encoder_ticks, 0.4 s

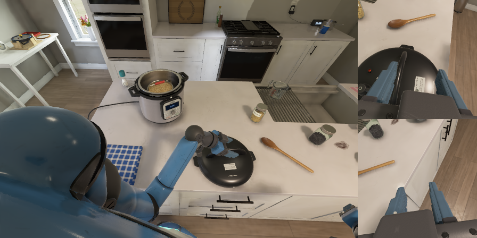R joints 26 -2 137 0 -85 0, 480 -403 1145, 69 -32 -65, -42 -91 0, 40. L joints -8 3 121 35 -81 -36, 530 29 1115, 50 -65 -57, -79 -62 0, 68. Torso joints 791. Base. Head 32 48. Camera 96 44 1715, 57 35 -75, 53 -85 0
2339,2020,3611,2053,1079,2046,40,1962,2086,3424,2451,1127,1641,68,791,0,0,2048,2412,2596

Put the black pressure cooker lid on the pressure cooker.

2338,2020,3611,2052,1079,2046,40,1961,2095,3397,2442,1136,1627,68,791,0,0,2048,2411,2596
